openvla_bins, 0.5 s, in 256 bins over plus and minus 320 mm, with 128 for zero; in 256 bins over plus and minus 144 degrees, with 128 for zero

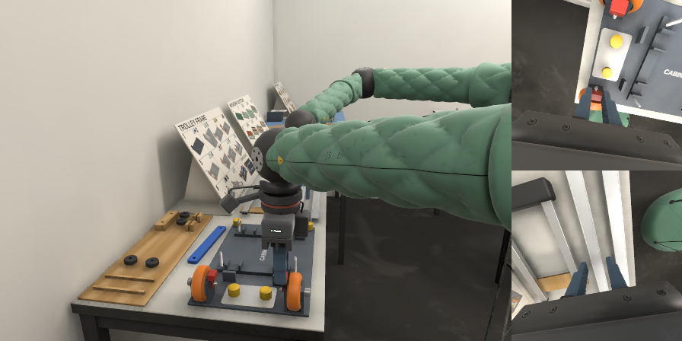R 132 72 1051, 3 96 29, 98 2 -19, 34. L 44 176 608, 3 96 29, 19 -29 94, 19. Base. Camera 1218, -3 -96 -29

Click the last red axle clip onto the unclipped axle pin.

128 128 128 128 128 128 78 128 130 129 128 128 128 0 128 128 128
